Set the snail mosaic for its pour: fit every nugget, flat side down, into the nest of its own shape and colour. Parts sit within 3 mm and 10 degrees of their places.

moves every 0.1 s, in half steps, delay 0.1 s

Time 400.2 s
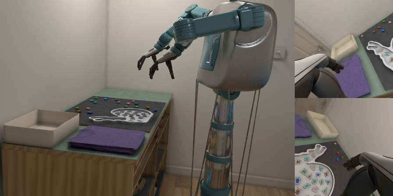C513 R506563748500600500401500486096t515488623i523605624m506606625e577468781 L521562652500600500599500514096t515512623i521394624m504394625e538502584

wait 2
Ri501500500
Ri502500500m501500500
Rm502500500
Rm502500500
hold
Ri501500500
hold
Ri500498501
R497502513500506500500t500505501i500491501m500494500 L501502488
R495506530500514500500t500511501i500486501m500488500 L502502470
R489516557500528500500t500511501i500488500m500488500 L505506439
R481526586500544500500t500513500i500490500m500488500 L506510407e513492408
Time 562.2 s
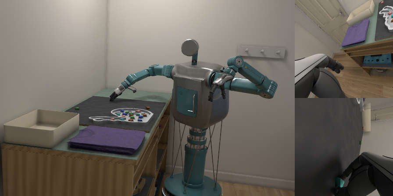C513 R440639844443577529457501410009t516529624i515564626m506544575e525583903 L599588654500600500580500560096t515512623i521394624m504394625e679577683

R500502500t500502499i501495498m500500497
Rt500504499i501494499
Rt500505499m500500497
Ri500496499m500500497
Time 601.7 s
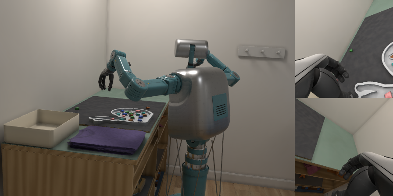C513 R594588853500600500425500566038t515520624i524573625m507573625e668583821 L442590695500600500575500434034t515477624i524429625m506429625e486575620

L432536587501496502500
L429538586501494502500
L429542586501494502500
L430544588501494502500e453502578
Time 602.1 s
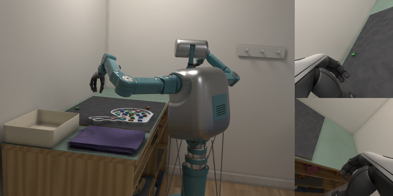C513 R594588853500600500425500566038t515520624i524573625m507573625e668583821 L427598713501600500578499437034t515477624i524429625m506429625e472574635

L430546588501496502500e456502585
L429546586501496502500e463506586
L429552586501494502500
L429554586
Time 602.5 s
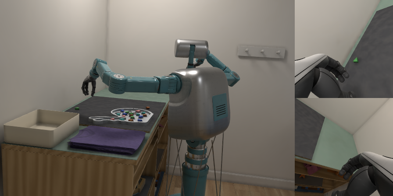C513 R594588853500600500425500566038t515520624i524573625m507573625e668583821 L411608732501600500580499440034t515477624i524429625m506429625e462575653

L430556588501496502500
L431556585502494504500
L436554580502494504500
L450542560
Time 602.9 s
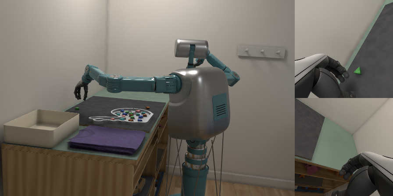C513 R594588853500600500425500566038t515520624i524573625m507573625e668583821 L396620750501600500582499443034t515477624i524429625m506429625e457579677

L468528539499498503500
L484512517
L494502505
hold
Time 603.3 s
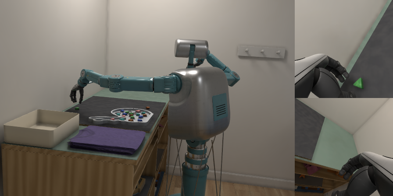C513 R594588853500600500425500566038t515520624i524573625m507573625e668583821 L388626759501600500583499444034t515477624i524429625m506429625e458581693

hold
L500522513
L501544524
L502554521
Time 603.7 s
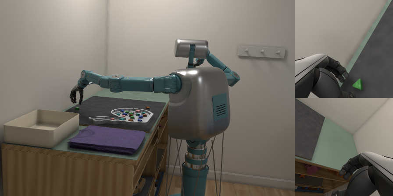C513 R594588853500600500425500566038t515520624i524573625m507573625e668583821 L388629761500600500583500444034t515477624i524429625m506429625e458582694

L502548513503498501500t500498500i500503500m500503500
L500534504t500495500i500505500m500505500
L499518503i500505500
Lt500496500i500506500m500505500
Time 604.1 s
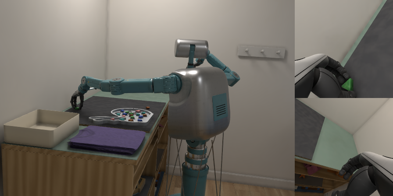C513 R594588853500600500425500566038t515520624i524573625m507573625e668583821 L388638763500600501584500445027t516475624i524432626m506432625e460586698

L500502500t500496500m500505500
hold
Lm500500499
L500498500t500496499i499502499m500500499
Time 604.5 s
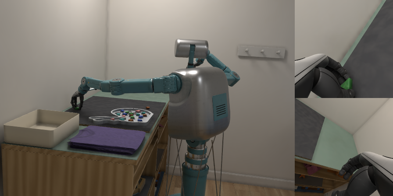C513 R594588853500600500425500566038t515520624i524573625m507573625e668583821 L388638763500600501583501445021t516472625i524436626m506436626e460587698

L500482500497500499500t500494499i499504499m500502499
L503464501m500503500
L521454501500502500500t500495499e489472470
L543452496500506500500
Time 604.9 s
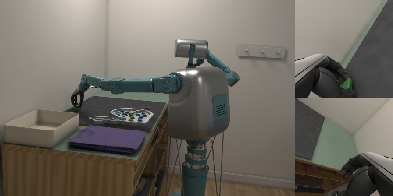C513 R594588854500600500425500566038t515520624i524573625m507573625e668583821 L389633763500600500583500445021t515472625i524436626m507436625e460585699

L573454489499510498500
L598458490499512498500
L613470489500514500500
L622482489500514500500
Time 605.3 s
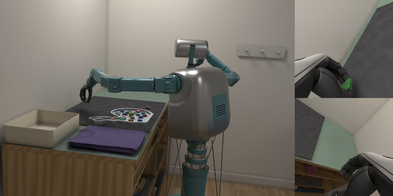C513 R594588853500600500425500566038t515520624i524573625m507573625e668583821 L406624762500600500579500439021t515472625i524436626m507436626e457580683

L627492489499516498500
L627496489498516496500
L627500489498516496500e503494467
L627502489501516497500e503494476
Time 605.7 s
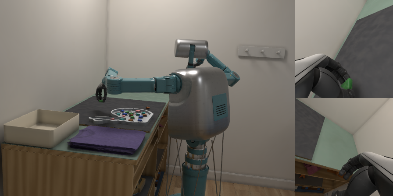C513 R594588853500600500425500566038t515520624i524573625m507573625e668583821 L433622760499600499572500430021t515472625i524436626m507436626e457580671

L625504490501514497500e502500486
L625510490499514498500e500504500
L623512491499516498500e499504512
L621514490499516498500
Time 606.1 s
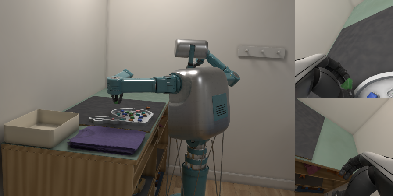C513 R594588853500600500425500566038t515520624i524573625m507573625e668583821 L460624758499600500564500423021t515472625i524436626m507436626e458580668

L595512492499512498500
L563508495499508498500
L532506497
Lt502495499
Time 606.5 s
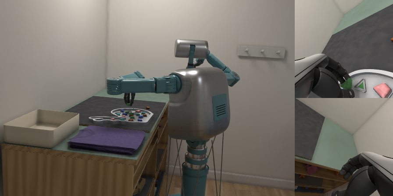C513 R594588853500600500425500566038t515520624i524573625m507573625e668583821 L478626757500600500557500418021t515472625i524436626m507436626e457581671

L503500501
hold
hold
hold
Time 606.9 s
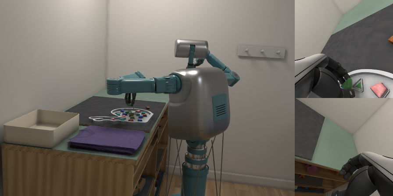C513 R594588853500600500425500566038t515520624i524573625m507573625e668583821 L479626757500600500557500418021t516472625i524436626m507436625e457582672

L501522511500502500500
L503542519502504499500
L504544516
L502534508500502500500
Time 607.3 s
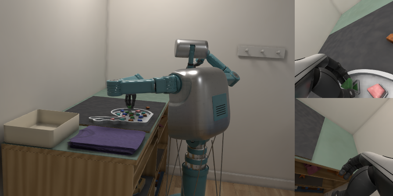C513 R594588853500600500425500566038t515520624i524573625m507573625e668583821 L479632759501600500556500417021t516472625i524436626m507436625e457584674

L501524502
L500516500
L500512500
L500510500t500495499
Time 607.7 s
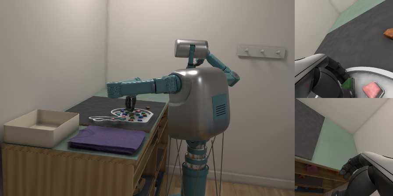C513 R594588853500600500425500566038t515520624i524573625m507573625e668583821 L479636760500600500555500417021t516472625i524436626m507436625e458587674

hold
hold
Lt500496499i500502500
Lt500499500i500501500m500501500
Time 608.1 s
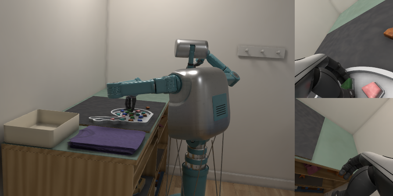C513 R594588853500600500425500566038t515520624i524573625m507573625e668583821 L479637760500600500555500417020t516472625i524437626m506437625e458588674

Lt500501500i500499500m500499500
Lt500501500i500498500m500498500
Lt500502500i500497500m500497500
Lt500503500i500497500m500497500
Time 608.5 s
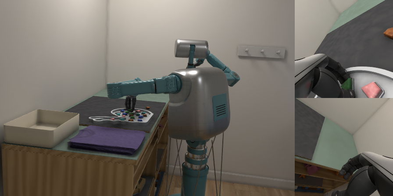C513 R594588853500600500425500566038t515520624i524573625m507573625e668583821 L479637760500600500555500417023t516473625i524435626m506436625e458588674

Lt500505500i500495500m500496500
Lt500506500i500495500m500496500
Lt500505500m500495501
Lt500501500
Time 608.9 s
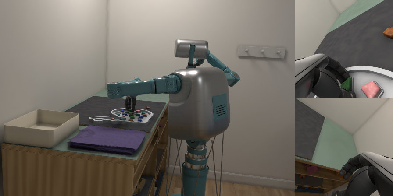C513 R594588853500600500425500566038t515520624i524573625m507573625e668583821 L480637760500600500555500417030t516478625i524432625m506433624e458588674

L498498501t500501500i500494500m500493501
L496480502t500499500m500492501
L494458501t499498500i500498500m500497501e498470501
L482454491499494498500t500494499i500504500m500504500
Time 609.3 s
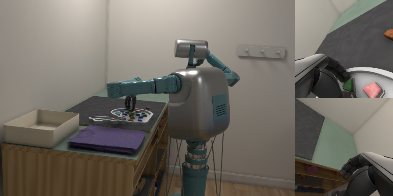C513 R594588853500600500425500566038t515520624i524573625m507573625e668583821 L479634760500600500555500417037t516479625i523428625m506427625e458587674

L464462478499488498500t500494499i500506500m500506499
L432470460500478500500
L405472446500470500500t499501500i501500500m500499500
L392478439500466500500i500498500m500499501
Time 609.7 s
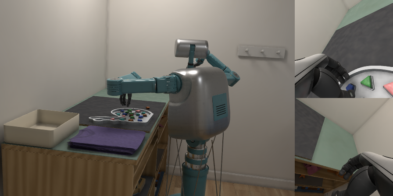C513 R594588854500600500425500566038t515520624i524573625m507573625e668583821 L468626754501600500565500424026t516473624i523433625m506432625e458582668

L390486435500466500500
L390492435498464501500
L391496437498464501500e516488456
L391498437500466500500
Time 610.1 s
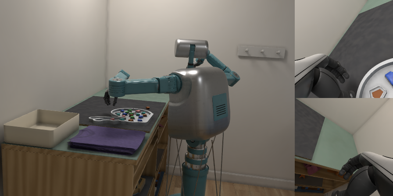C513 R594588853500600500425500566038t515520624i524573625m507573625e668583821 L445623739501600500583499444030t515475624i523431625m506431626e462580653

L391496437501466502500
L391500437499464503500
L391502437498466501500
L391504437500466500500
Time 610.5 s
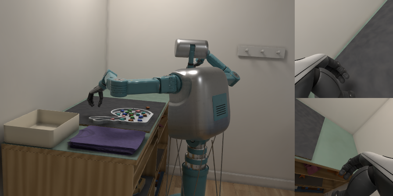C513 R594588853500600500425500566038t515520624i524573625m507573625e668583821 L421623725501600500594499467030t515475624i523431625m506431626e465579646

L391504437501464502500
L392508439499464503500
L392510439499466503500e487498527
L395510439499466503500e487496531
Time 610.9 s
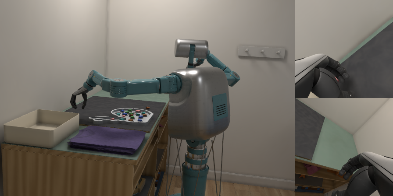C513 R594588853500600500425500566038t515520624i524573625m507573625e668583821 L398625711502600501600499493030t515476624i523431625m506431626e464580647

L401510443499468503500
L424510458499476503500
L451508475498486501500
L477504490499494503500
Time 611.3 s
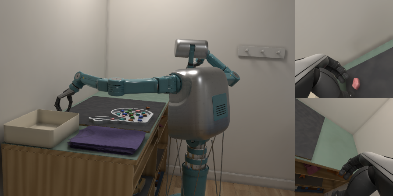C513 R594588853500600500425500566038t515520624i524573625m507573625e668583821 L380627699501600501599499513030t515475624i523431625m506431626e461579655

L495500498501498502500
L500500500
hold
L499504503
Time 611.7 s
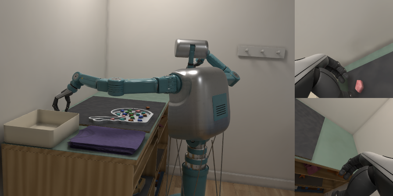C513 R594588853500600500425500566038t515520624i524573625m507573625e668583821 L378627698501600501599499515030t515476624i523431625m506431626e461580657

L493518513498502501500
L486536521496504502500
L487546518
L494548510500502500500t500498500i500503500m500503500
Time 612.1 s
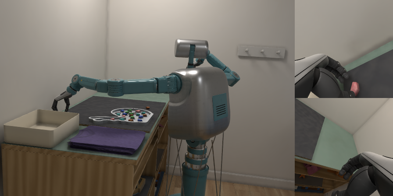C513 R594588853500600500425500566038t515520624i524573625m507573625e668583821 L376632701500600499599500513030t515476624i523431625m506431626e460581660

L497534504t500496500i500505500m500506500
L500518500
L501506502t500496501i500505500m500506500
Li500505500
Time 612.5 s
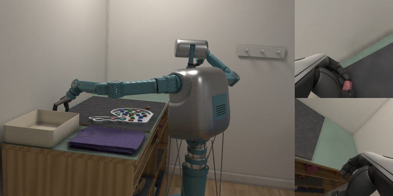C513 R594588853500600500425500566038t515520624i524573625m507573625e668583821 L375638702500600500599500513021t515472624i523435625m506436626e459584663

L500502500t500496500
Lt500498499i500501500m500502499
Lt500496498i500500499m500503498
Lt500495498i500502499m500504498
L500490500t500495499m500504499
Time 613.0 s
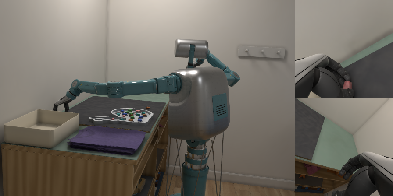C513 R594588853500600500425500566038t515520624i524573625m507573625e668583821 L375638702500600500599500513017t515471624i524438625m506439625e459584663

L500474500501500502500
L508460503501508502500
L522454507500520500500
L542452517500538500500
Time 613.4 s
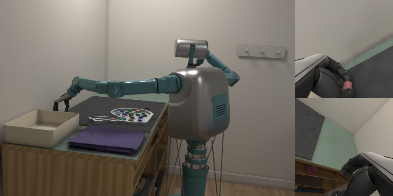C513 R594588853500600500425500566038t515520624i524573625m507573625e668583821 L377632702499600500600501508016t515471624i524439625m507439626e460583661

L566456527500560500500
L581468535500576500500e522484437
L586482537501580497500t500494499e524486445
L589490538501582497500
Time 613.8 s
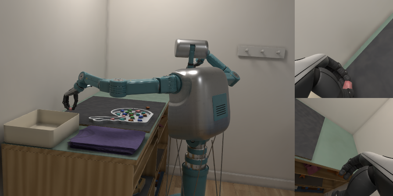C513 R594588853500600500425500566038t515520624i524573625m507573625e668583821 L391624709499600500593501463016t515471624i524439625m507439626e464580649

L589492538501582497500
L588494536501582497500
L588496536502582499500
L589498538500582500500
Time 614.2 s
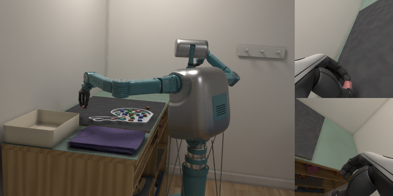C513 R594588853500600500425500566038t515520624i524573625m507573625e668583821 L410623717499600500555500417016t515470625i524439625m507439626e468579641

L589498538499582498500
L589498538501582497500
L589500538501582497500
L589502538499582498500e480504540
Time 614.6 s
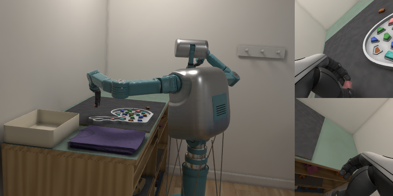C513 R594588853500600500425500566038t515520624i524573625m507573625e668583821 L429622725499600500498500400016t515470625i524439625m507439626e467580642

L590502539499582498500e477500548
L590502539499582498500
L589504538499582498500
L587506538501582497500
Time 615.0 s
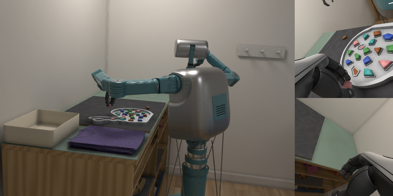C513 R594588853500600500425500566038t515520624i524573625m507573625e668583821 L448622733499600500441500420016t515470625i524439625m507439626e463580651

L589508538499582498500
L589508538500580500500
L589506538500580500500e489506589
L586508537499580498500e494502593
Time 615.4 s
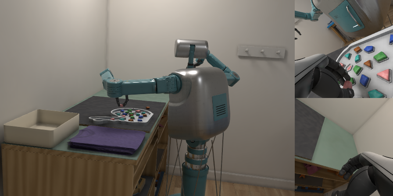C513 R594588853500600500425500566038t515520624i524573625m507573625e668583821 L467624742500600500405500468016t515470625i524439625m507439626e458584667

L584508536499578498500
L572508531500564500500
L551506521500544500500
L528504510500526500500
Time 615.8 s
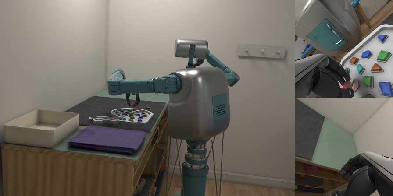C513 R594588854500600500425500566038t515520624i524573625m507573625e668583821 L484626749500600500402500520016t515470625i524439625m507439626e458585687

L511502503
hold
L500500500
hold
L502510495499498498500
